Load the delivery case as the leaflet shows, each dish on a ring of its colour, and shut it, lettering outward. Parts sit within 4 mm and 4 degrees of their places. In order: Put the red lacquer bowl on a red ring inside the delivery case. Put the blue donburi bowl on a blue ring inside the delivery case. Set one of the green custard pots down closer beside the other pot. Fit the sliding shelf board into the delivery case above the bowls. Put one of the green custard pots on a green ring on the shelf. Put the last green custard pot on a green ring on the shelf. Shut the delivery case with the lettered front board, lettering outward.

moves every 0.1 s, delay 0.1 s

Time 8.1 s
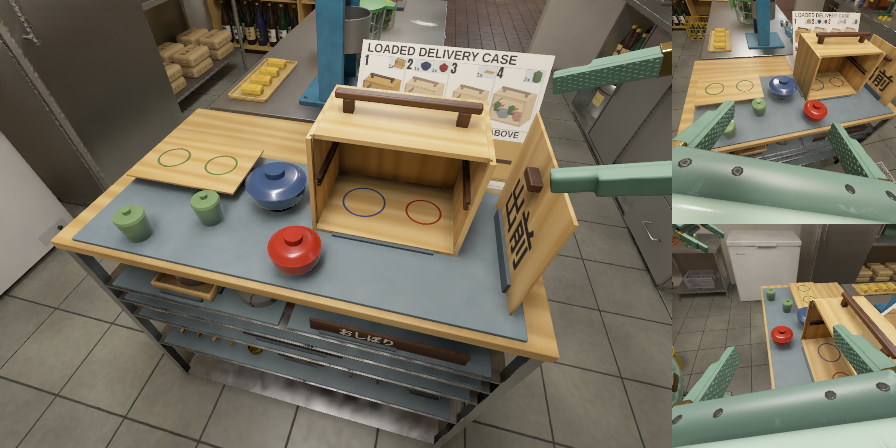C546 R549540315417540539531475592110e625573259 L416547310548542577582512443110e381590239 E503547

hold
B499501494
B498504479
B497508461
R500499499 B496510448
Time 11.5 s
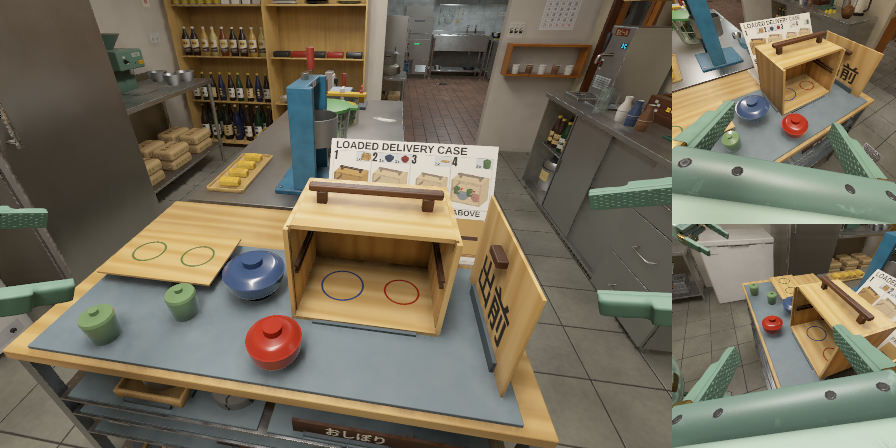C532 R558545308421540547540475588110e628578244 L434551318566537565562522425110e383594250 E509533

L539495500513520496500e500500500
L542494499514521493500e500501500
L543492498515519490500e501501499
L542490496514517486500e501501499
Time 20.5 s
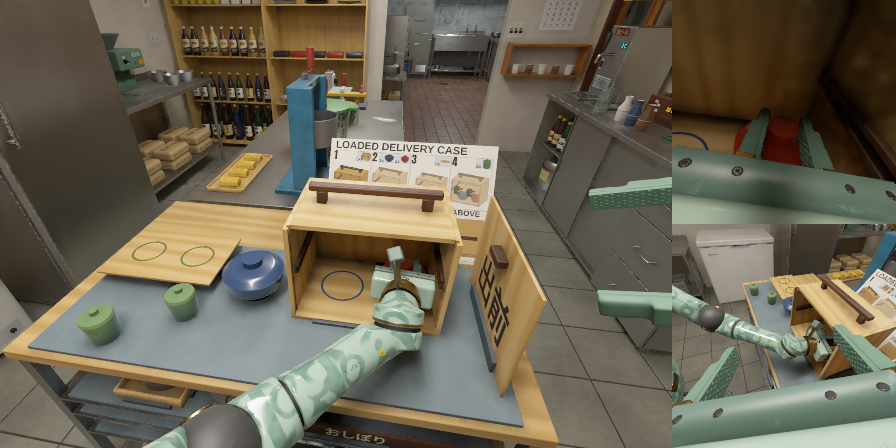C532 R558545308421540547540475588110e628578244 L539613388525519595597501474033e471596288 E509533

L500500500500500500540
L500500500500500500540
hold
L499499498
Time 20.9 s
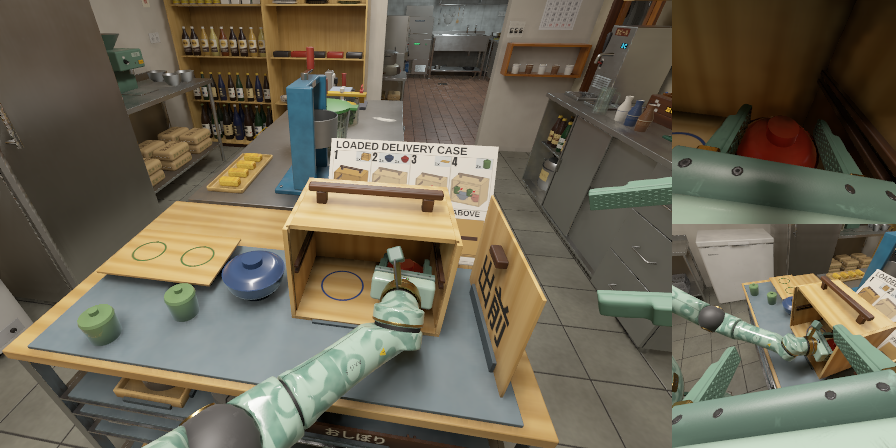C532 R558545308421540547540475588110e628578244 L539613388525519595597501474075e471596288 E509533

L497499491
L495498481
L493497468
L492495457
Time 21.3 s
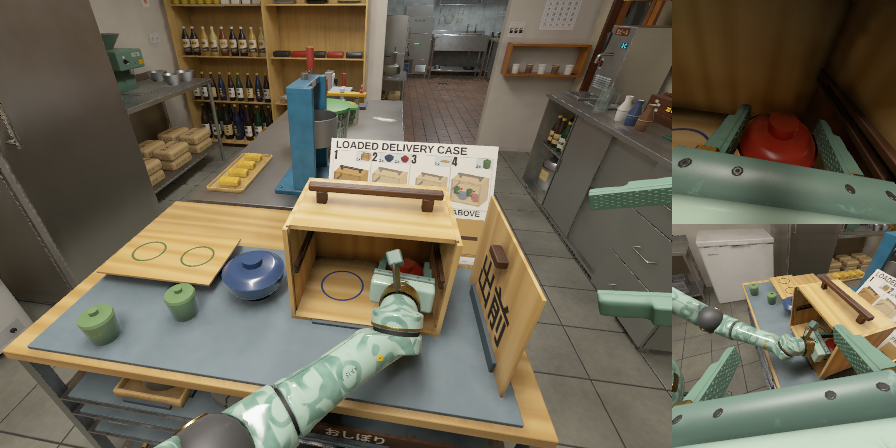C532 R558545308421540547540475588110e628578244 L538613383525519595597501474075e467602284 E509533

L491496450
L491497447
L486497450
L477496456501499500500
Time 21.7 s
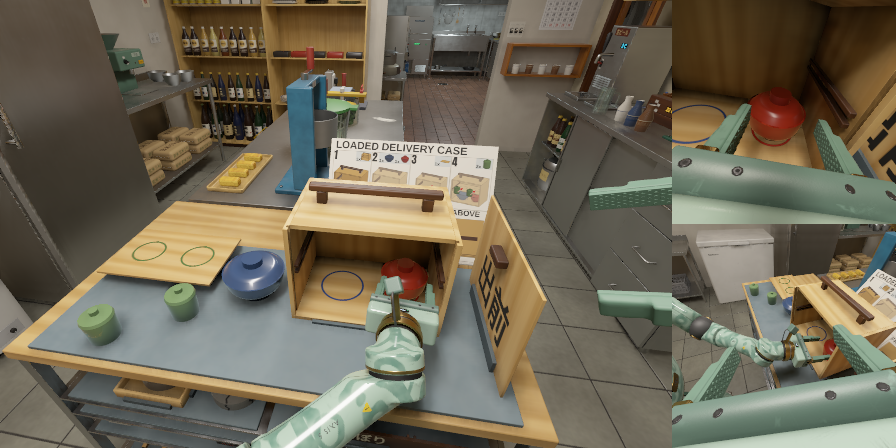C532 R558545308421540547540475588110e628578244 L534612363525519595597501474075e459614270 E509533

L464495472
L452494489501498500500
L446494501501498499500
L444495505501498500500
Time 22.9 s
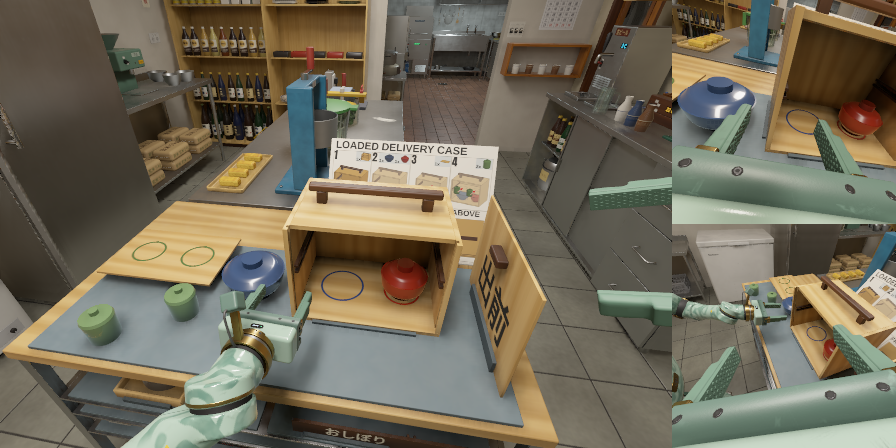C532 R558544308421540547540475588110e628578244 L474606358519517597598501480075e407611260 E509533

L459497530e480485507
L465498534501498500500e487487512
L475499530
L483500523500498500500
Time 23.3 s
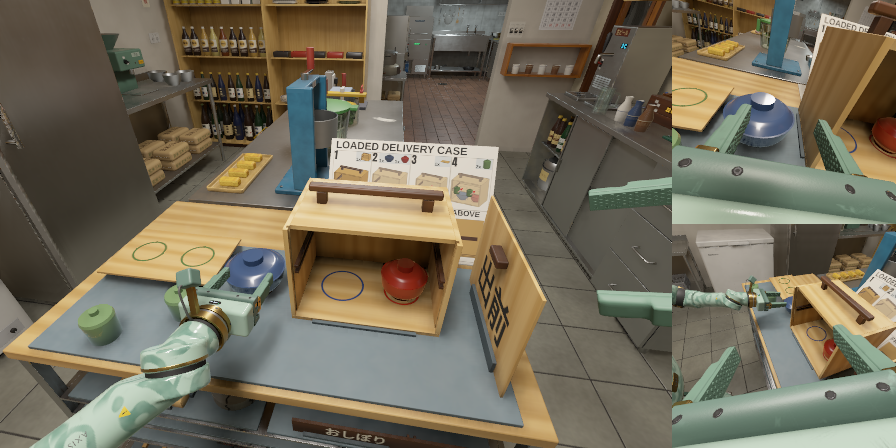C532 R558545308421540547540475588110e628578244 L457605371517515597599501483075e400605264 E509533

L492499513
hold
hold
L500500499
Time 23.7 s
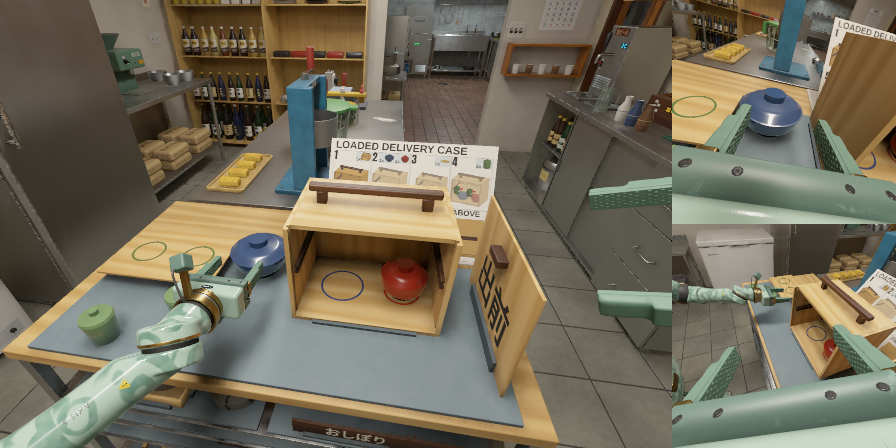C532 R558544308421540547540475588110e628578244 L454604376515515598599501484075e400604266 E509533

hold
hold
L500501509
L500503521
L500506534
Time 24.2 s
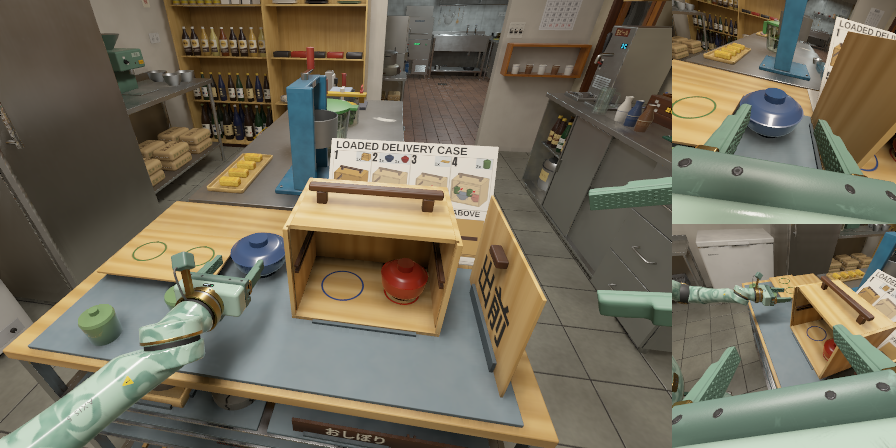C532 R558544308421540547540475588110e628578244 L454605380515515598599501484075e402604269 E509533

L500507542
L500509547
L501510546
L503512540
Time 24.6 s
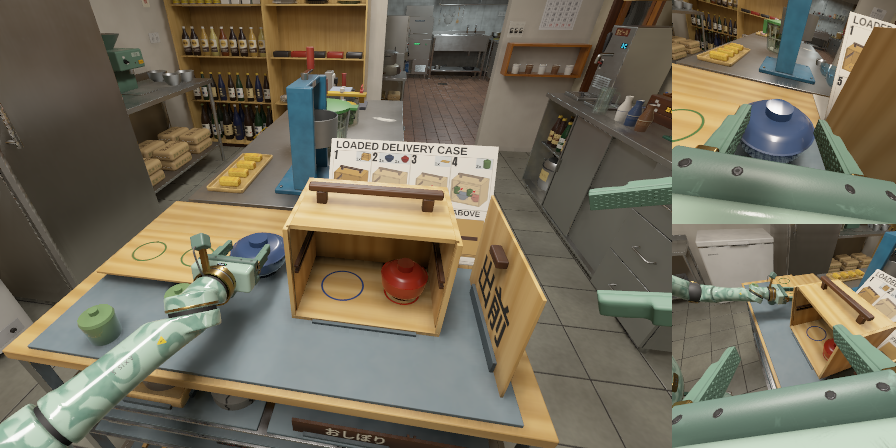C532 R558544308422540547540475588110e628578244 L454609399515515598599501484075e411601281 E509533

L504511532
L504509524
L503505518
L501502510
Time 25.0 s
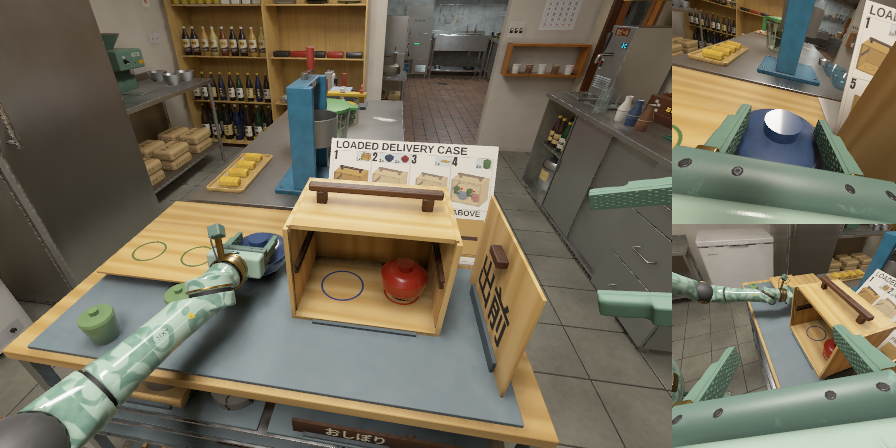C532 R558544308422540547540475588110e628578244 L456613410515515598599501484075e420599289 E509533

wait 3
L500499500500500500460
L500499500500500500460
L500499500500500500460
hold
hold
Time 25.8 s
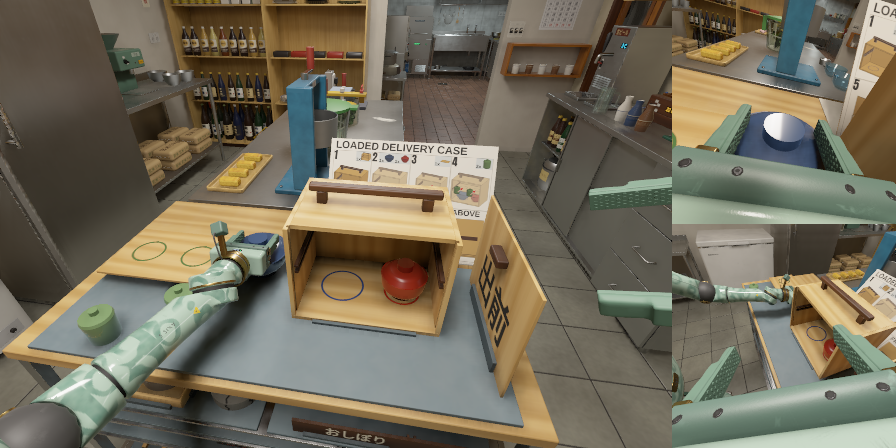C532 R558545308421540547540475588110e628578244 L456613411515516598599501484075e420598290 E509533

hold
L500500499500500500460
L500500499500500499490
L500500499500500499490
L500500499500500499490
L500495498
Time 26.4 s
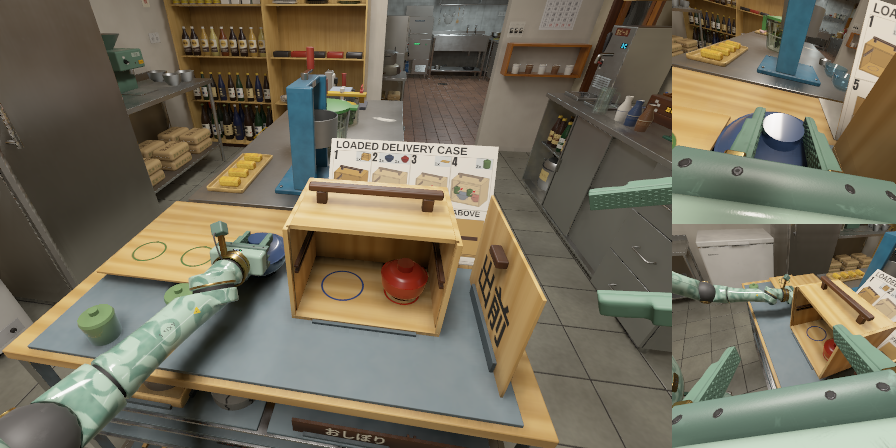C532 R558545308421540547540475588110e628578244 L456613411515516598599501484044e420598290 E509533

L499486494
L499481482
L499482465e476509477
L499489452e476516466
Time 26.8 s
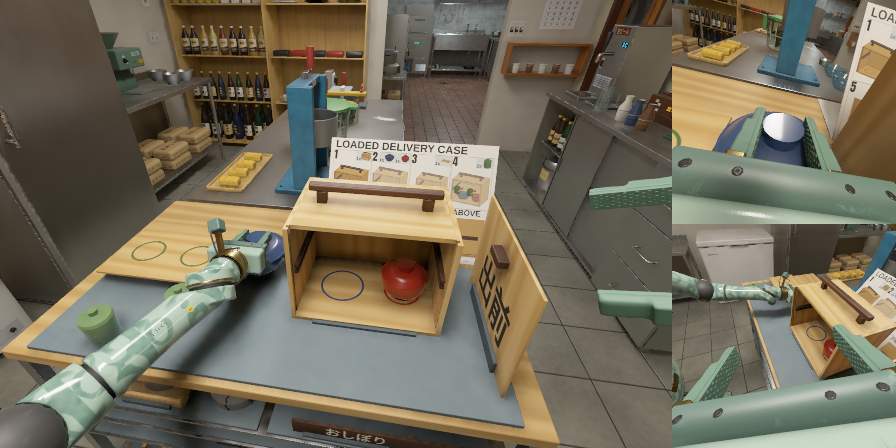C532 R558544308421540547540475588110e628578244 L456609405515517597599500485044e413599285 E509533

L499492447
L499494447502500500500
L499495446
L501495447
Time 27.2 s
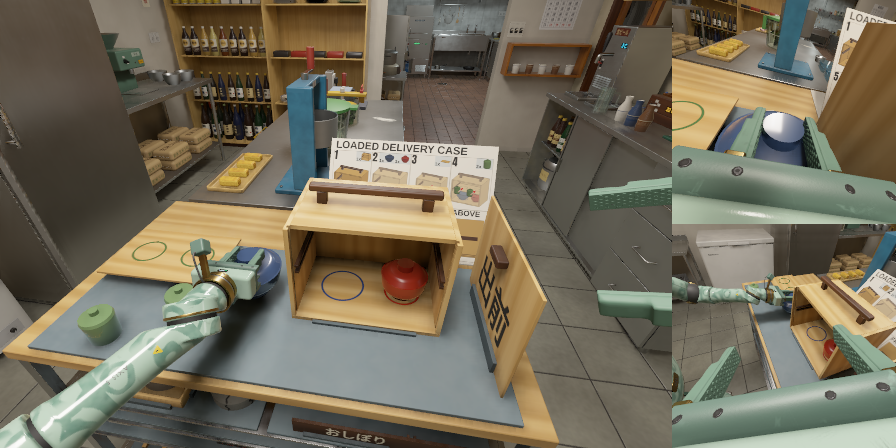C532 R558545308421540547540475588110e628578244 L455609381515517597599501484044e403605269 E509533

L504495447
L512495449
L521495452
L531496459e520520475
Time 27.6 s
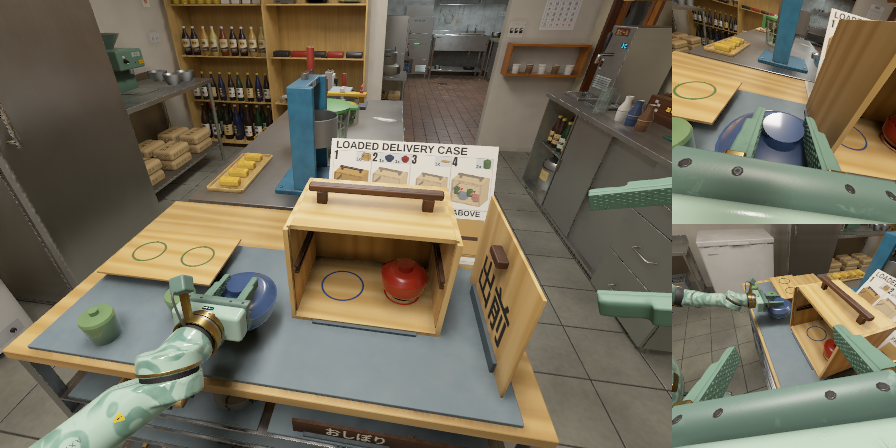C532 R558545308421540547540475588110e628578244 L459608362515517597599501484044e401609256 E509533

L540496466e531522482
L547496475e539521491
L551496483
L552497488
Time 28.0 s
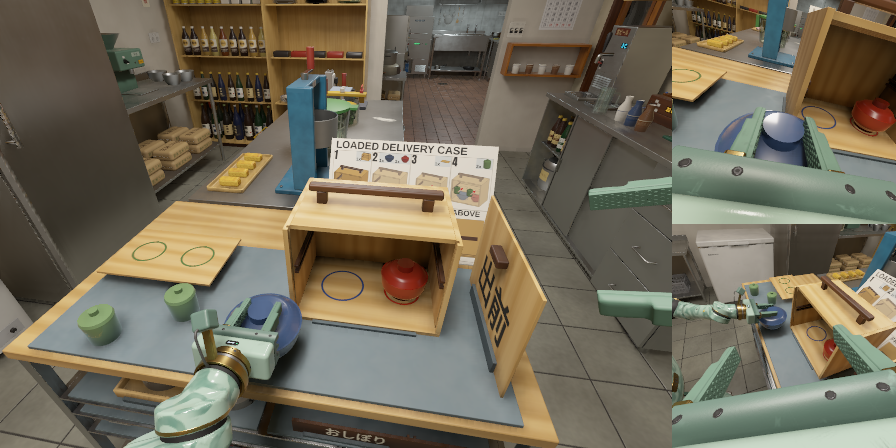C532 R558545308421540547540475588110e628578244 L475608350515516598599501485044e416617251 E509533

L550497491
L543497492
L531498494
L519498496
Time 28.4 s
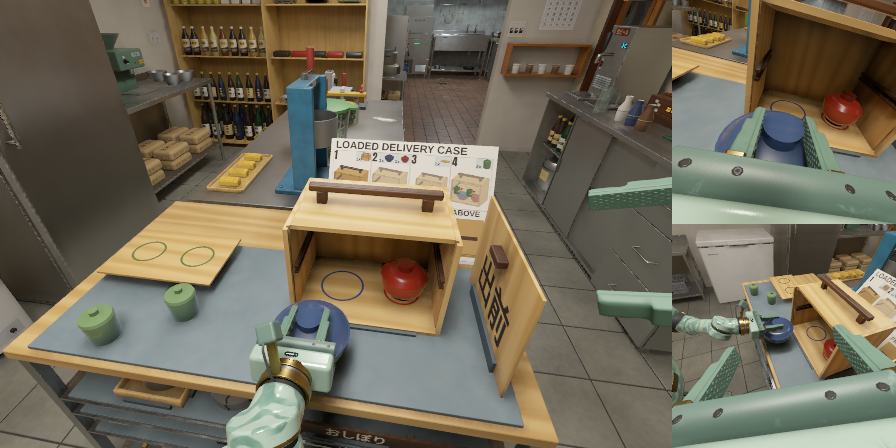C532 R558545308421540547540475588110e628578244 L495608346515516598599501485044e431621252 E509533

L508498498
hold
hold
hold
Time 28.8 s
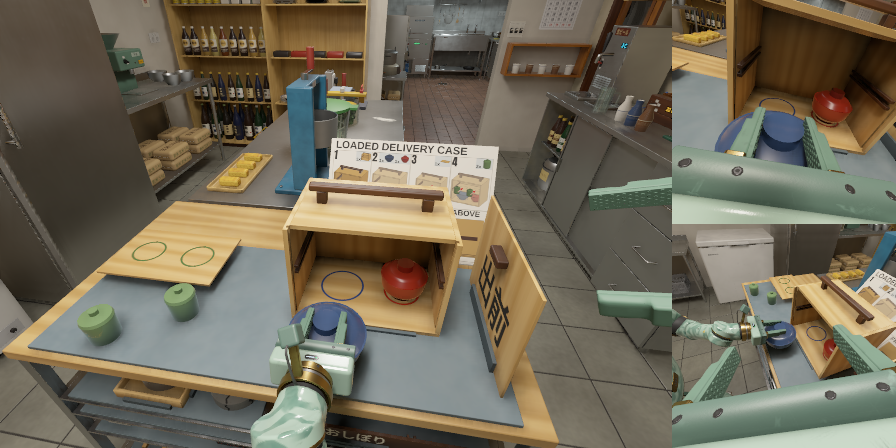C532 R558545308421540547540475588110e628578244 L498608346516516597599501484044e433621252 E509533

hold
L501498510
L503499523
L506499539500500500500
L508500548499500500500
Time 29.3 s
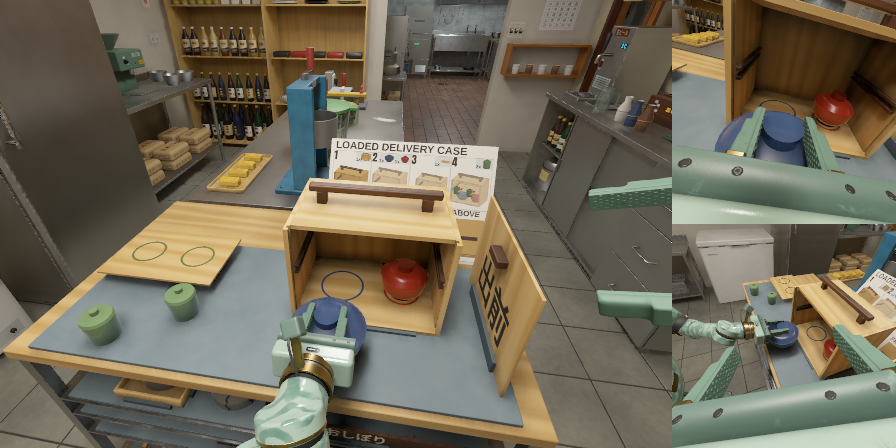C532 R558545308421540547540475588110e628578244 L499609353515516598599501484044e436620259 E509533

L508499552499500501500
L508499552
L508499549
L508499546
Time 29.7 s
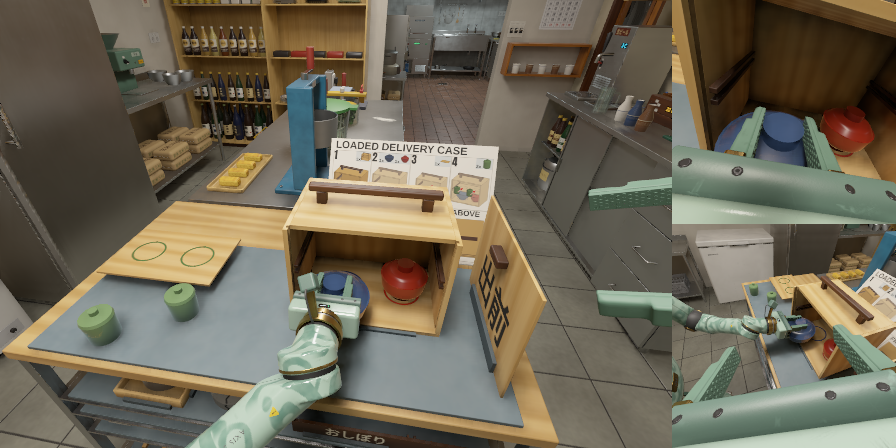C532 R558545308422540547540475588110e628578244 L502609374515517597599501485044e442613275 E509533

L507498544
L507498539
L504502525
L502505511
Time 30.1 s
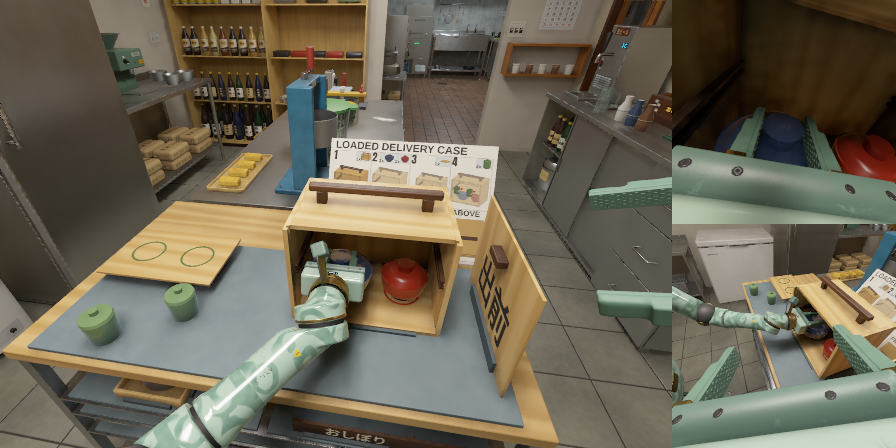C532 R558545308422540547540475588110e628578244 L505610393515517597599501484044e448606285 E509533

L500504502
hold
hold
L500500499
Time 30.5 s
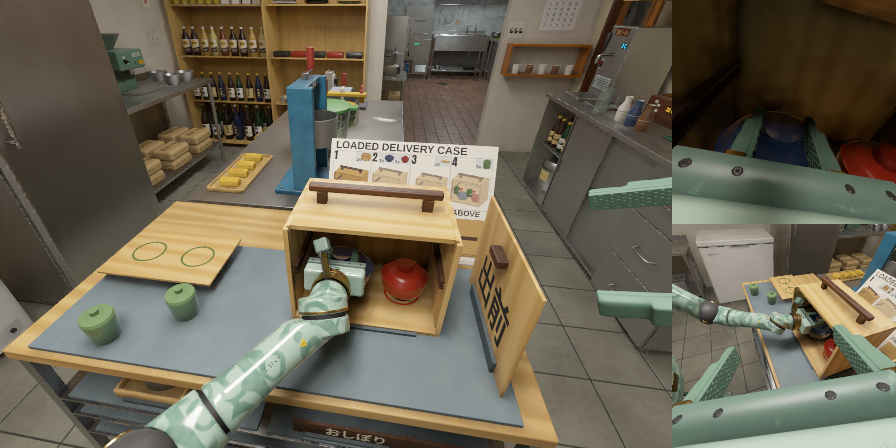C532 R558545308421540547540475588110e628578244 L505611394515517597599501484044e448605286 E509533

L500498499
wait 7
L500498499501500500540
L500499499500500500540
L500500499500500500533
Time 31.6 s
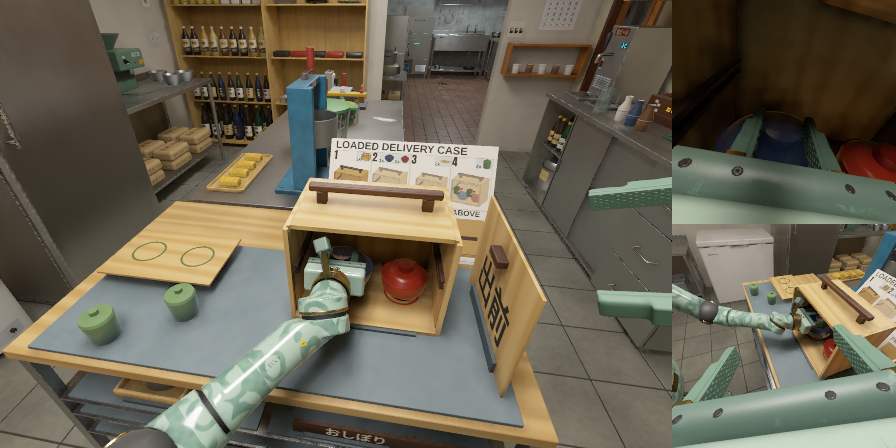C532 R558545308421540547540475588110e628578244 L505611394515517597599501484084e448605286 E509533

hold
hold
hold
L499500499
L498500493499500500500
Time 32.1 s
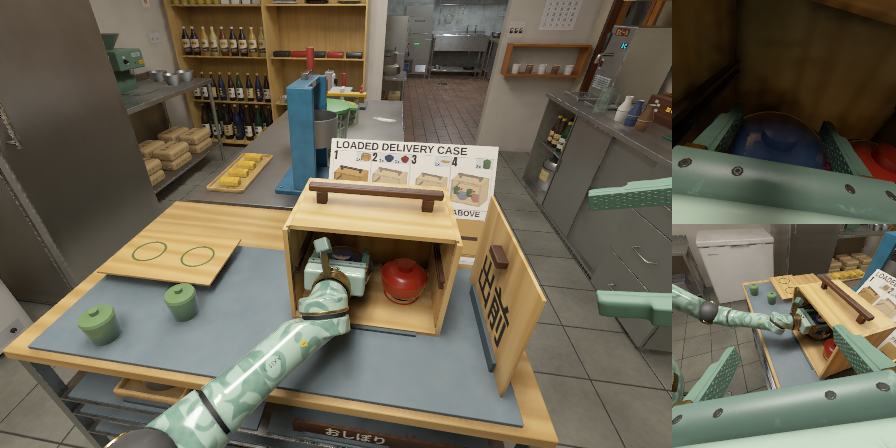C532 R558545308421540547540475588110e628578244 L505611394515517597599501484088e448605286 E509533

L497499482
L495498468
L492496456
L491496448
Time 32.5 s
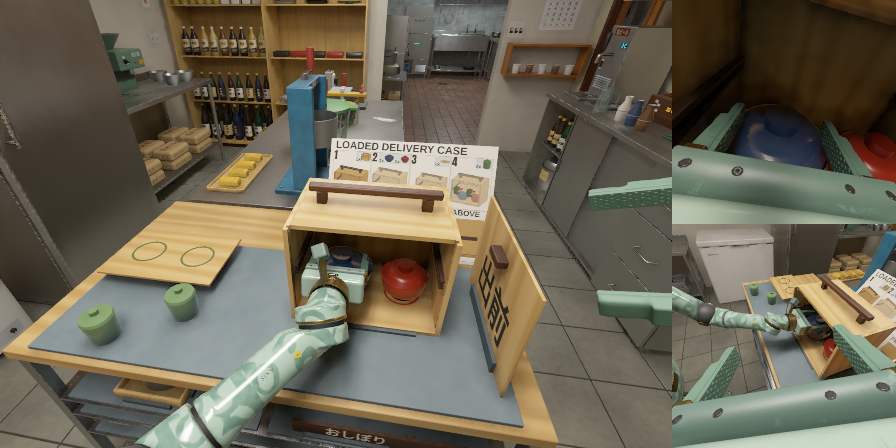C532 R558545308421540547540475588110e628578244 L504611384515518597599501484088e443611278 E509533

L491496445
L485498447
L475499452
L462501465500499500500
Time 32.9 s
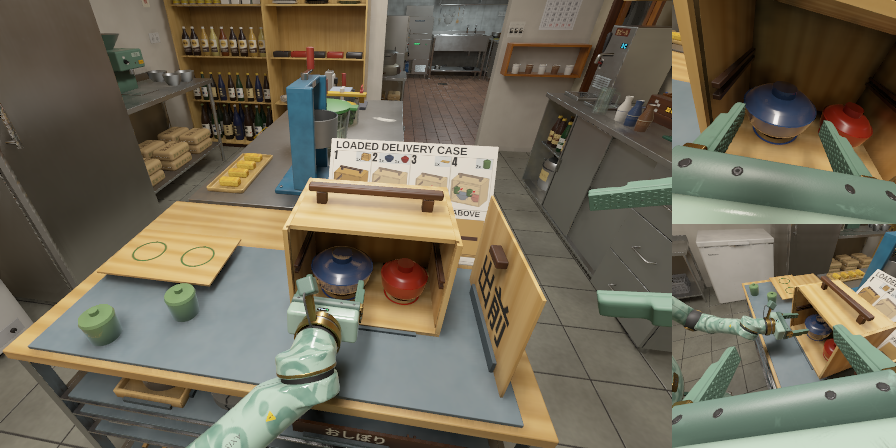C532 R558545308421540547540475588110e628578244 L499610363516518597599501484088e433618263 E509533

L452504478
L446505486499500500500
L444505489499500500500
L444505489499500500500
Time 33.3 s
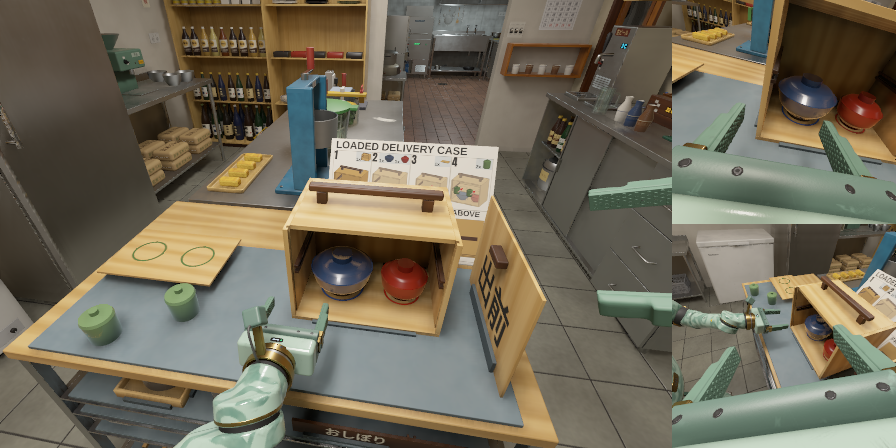C532 R558545308421540547540475588110e628578244 L479611353515519597599501484088e413616253 E509533

L444506489499499500500e452481476
L445506490e455477476
L445506490499500500500e457473476
L444505491499500501500e458468477
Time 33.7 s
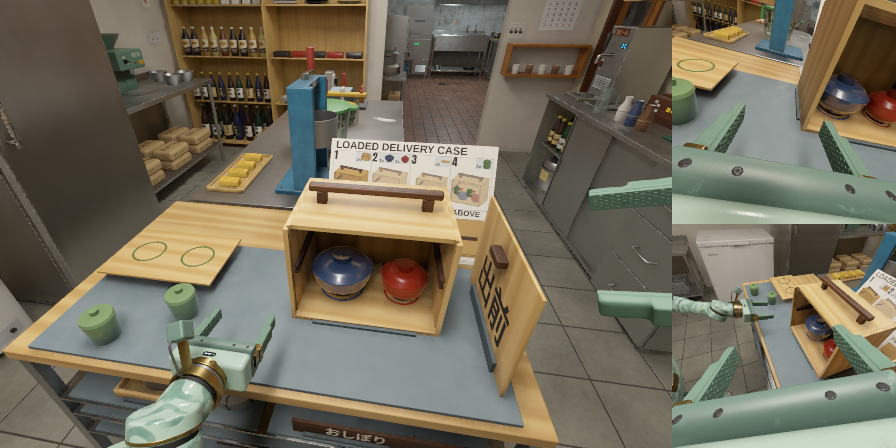C532 R558545308421540547540475588110e628578244 L456614349515520597599501484088e393606244 E509533

L445505491
L445505492499499500500
L445505492
L444504493499499500500
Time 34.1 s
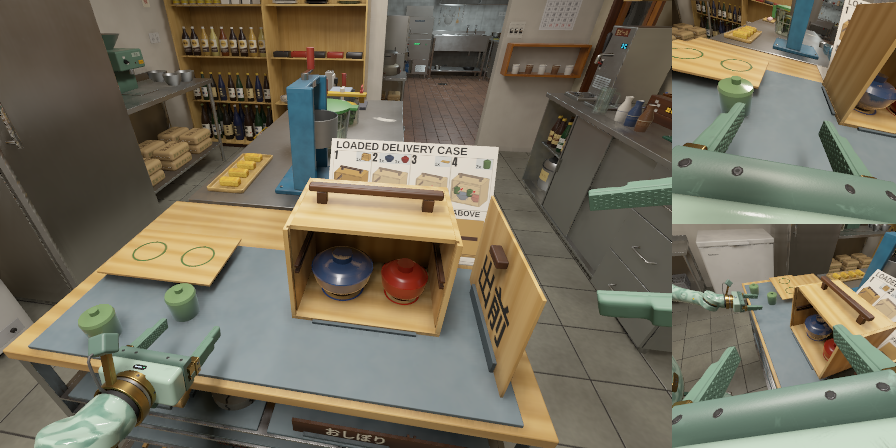C532 R558545308421540547540475588110e628578244 L433616345515522596599500484088e379592234 E509533

L443505494
L443505495499499501500
L443504495
L444503496
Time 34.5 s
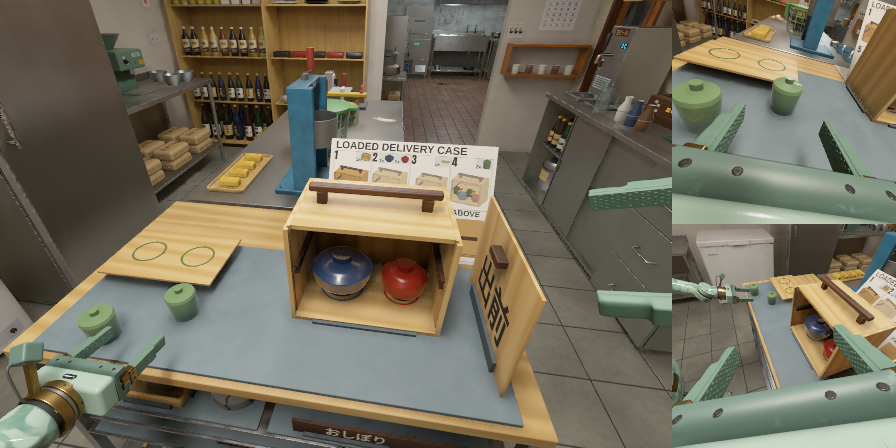C532 R558545308421540547540475588110e628578244 L409618343515523596599501484088e375583224 E509533

L447504496
L455503497
L466502497499500500500
L481501499
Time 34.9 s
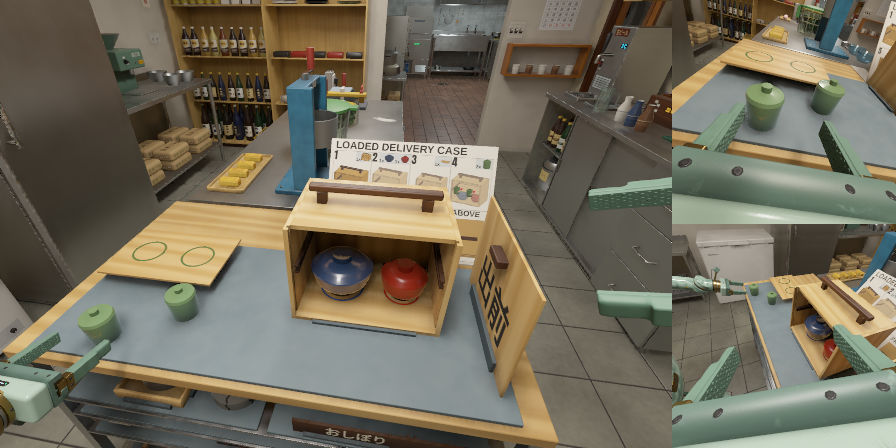C532 R558545308421540547540475588110e628578244 L389619341515524596599501484088e377585219 E509533

L492501499
hold
L500499500
hold
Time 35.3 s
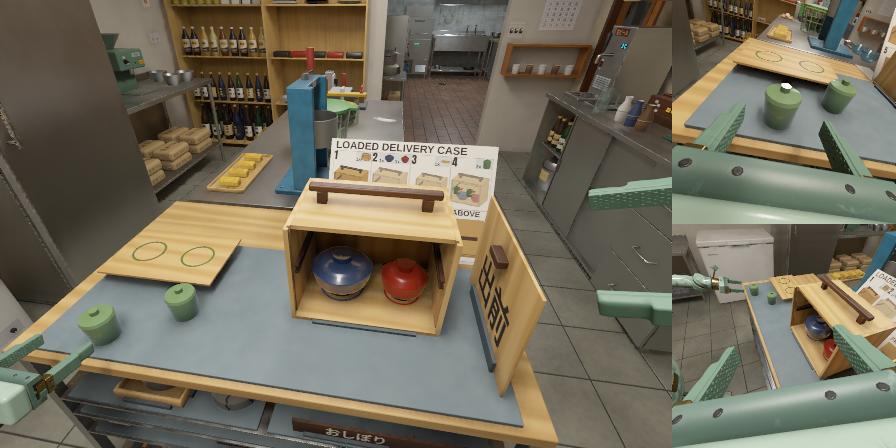C532 R558545308421540547540475588110e628578244 L386620341515524596599501484088e377585219 E509533

L501503505
L502510511
L502514519
L503516525
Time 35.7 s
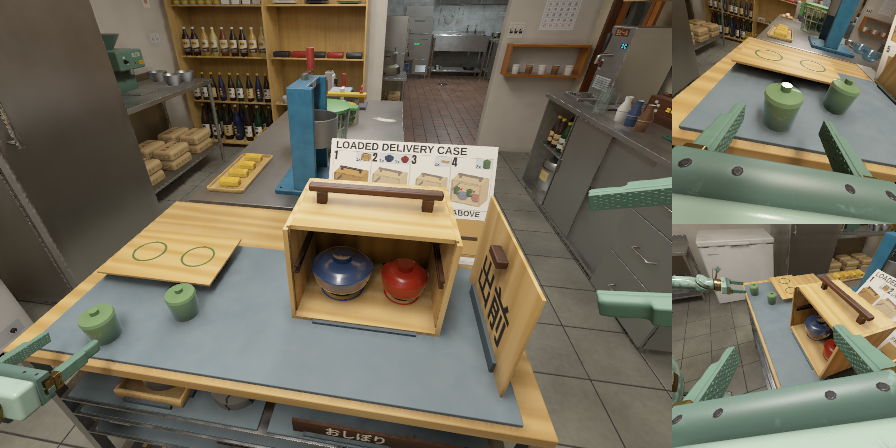C532 R558545308421540547540475588110e628578244 L386623345515524596599501484088e378589223 E509533

L504514528
L504510528
L504505524500500500500
L503502520
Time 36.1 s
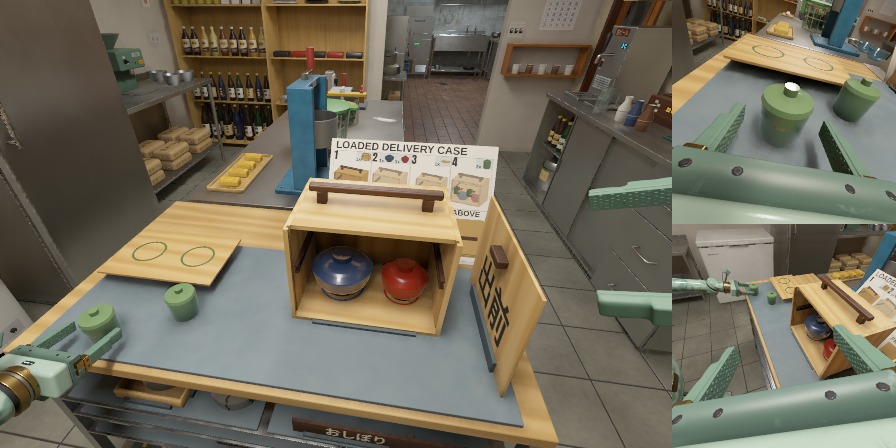C532 R558545308422540547540475588110e628578244 L388627357515524596599501484088e380593234 E509533

L502501513
hold
L500500501
hold
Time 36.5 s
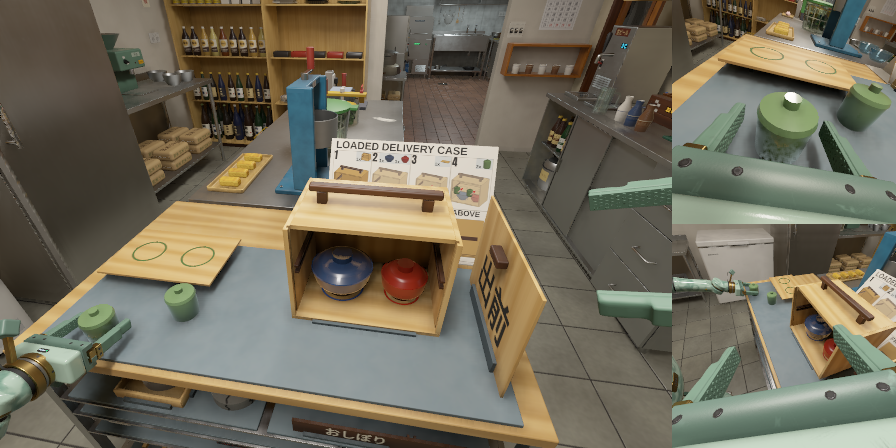C532 R558545308421540547540475588110e628578244 L388628361515524596599501484088e380594238 E509533

L500499500500500500460
L500499499500500500460
L500500499500500500460
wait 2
L500499500500500500460
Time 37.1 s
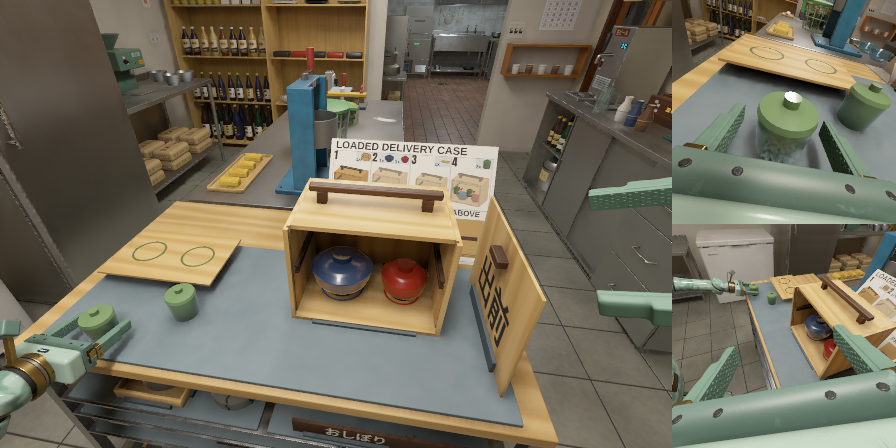C532 R558545308421540547540475588110e628578244 L388628360515524596599501484057e380593238 E509533

L500499500500500500460
L500499500500500500490
L500499500500500500490
L500499500500500500490
hold
L501494499
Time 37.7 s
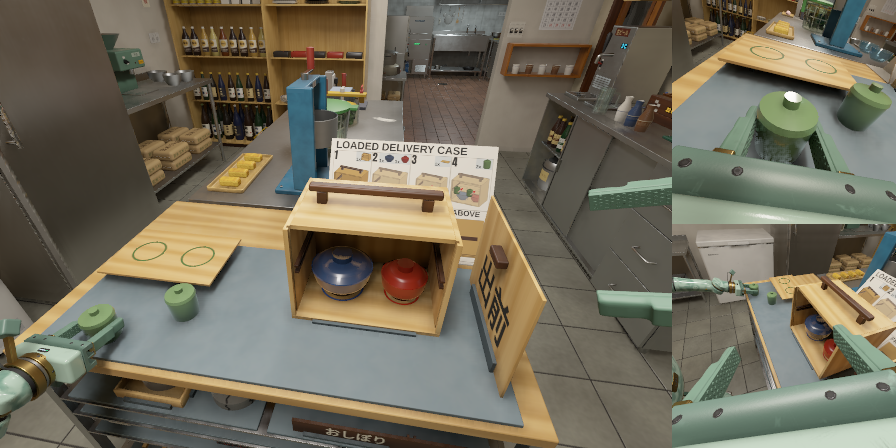C532 R558545308421540547540475588110e628578244 L388628360515524596599501484056e380593238 E509533

L502485499
L513483497
L529489495
L540496494
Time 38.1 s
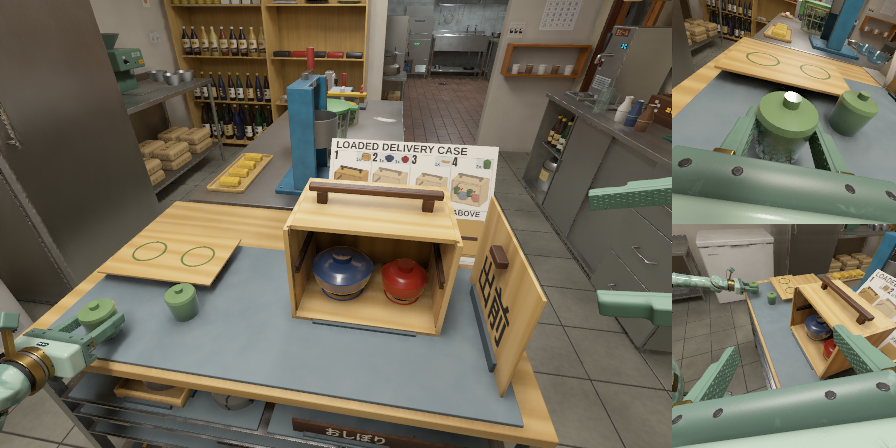C532 R558545308421540547540475588110e628578244 L394623360515524596599501484056e376587238 E509533

L542500494e502503503
L537501494e504507502
L527501495e504506502
L516499497e502502502
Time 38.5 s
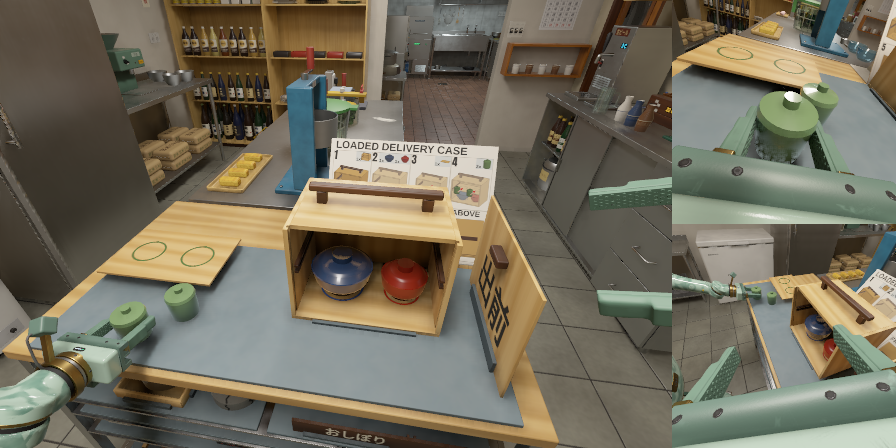C532 R558544308421540547540475588110e628578244 L409623357515524596599501485056e377589239 E509533

L506499499e501501501
Le500500501
hold
hold
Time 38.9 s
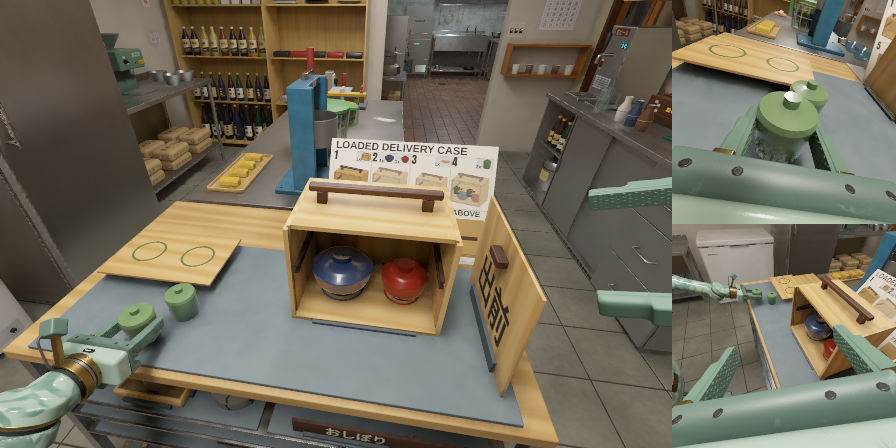C532 R558545308421540547540475588110e628578244 L410623357515524596599501484056e377589240 E509533

L500500499
L500506499
L500512500
L500512500501500500500
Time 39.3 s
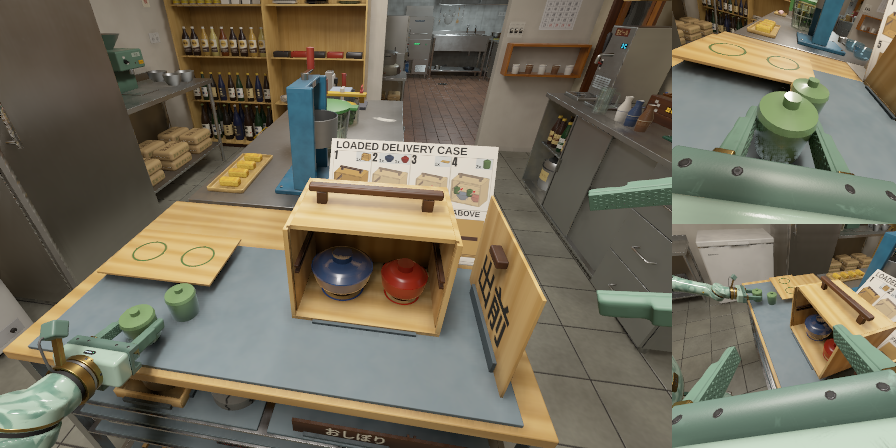C532 R558545308421540547540475588110e628578244 L410626357515524596599501484056e379591239 E509533

L501508500
L500504499
hold
hold
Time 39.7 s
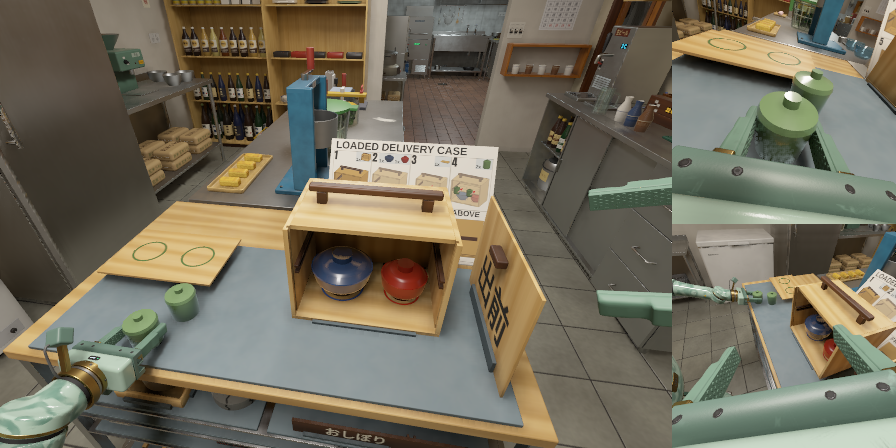C532 R558545308421540547540475588110e628578244 L410628357515523596599501484056e381594239 E509533

L500500500500500500500
hold
hold
hold
L500499500
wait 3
L500499499500500500514
L500500500
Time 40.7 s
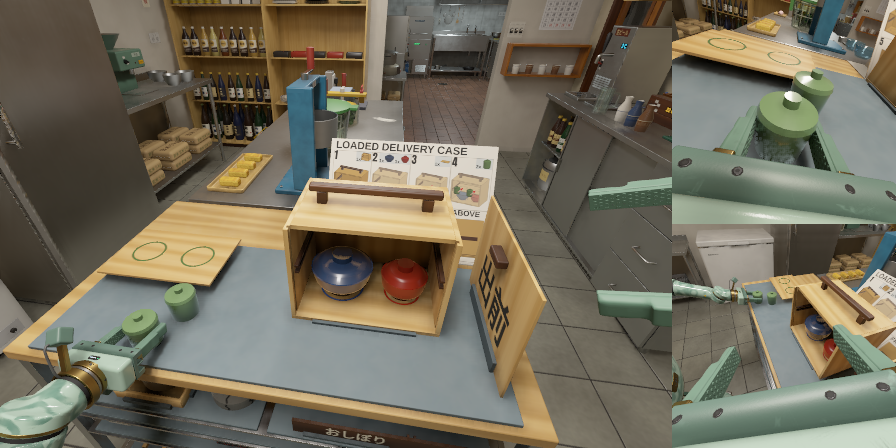C532 R558545308421540547540475588110e628578244 L411628357515523596599501484070e381594239 E509533

L500500500
hold
hold
L499499492
L497498481
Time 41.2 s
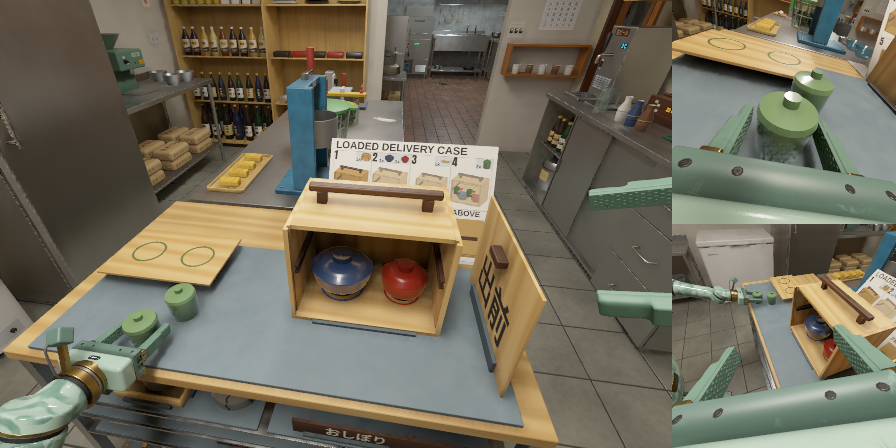C532 R558545308421540547540475588110e628578244 L410628357515523596599501484070e380594238 E509533

L495493469
L493484460
L493480466500499496500
L493481480499497489500
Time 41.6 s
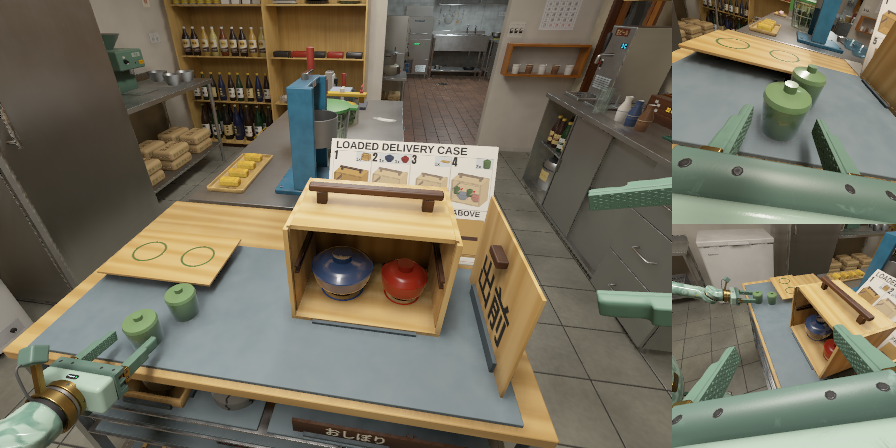C532 R558545308421540547540475588110e628578244 L408624344515524596599500484070e378588224 E509533

L493486496499496483500
L493491505498496481500
L493495509498496481500
L493496510498496481500
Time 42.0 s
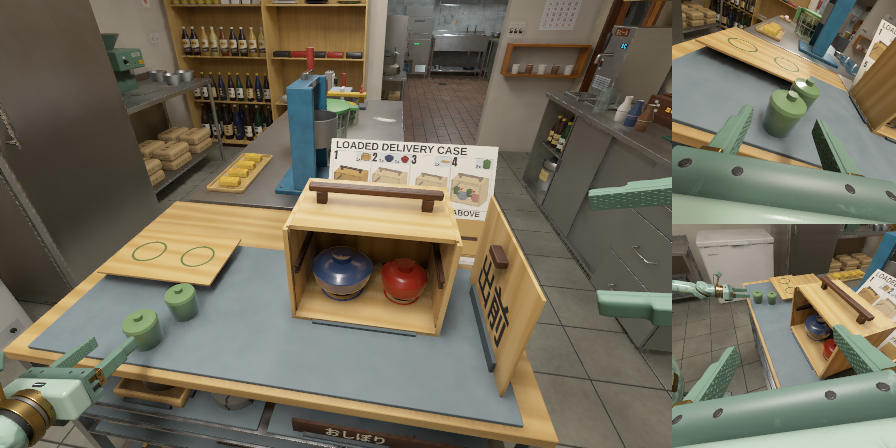C532 R558545308421540547540475588110e628578244 L405619343516522596596474490070e377587223 E509533

L493497510498496481500
L493497510498496482500
L494496509498496482500
L494496509497496482500
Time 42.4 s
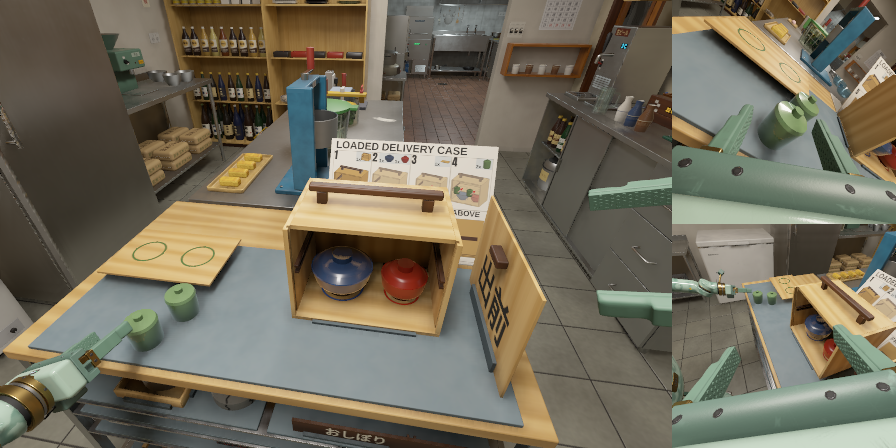C532 R558545308421540547540475588110e628578244 L402618347516521597587452496070e378589225 E509533

L494496510497496482500
L493497511498496481500
L494497512498496481500
L494496513498496481500
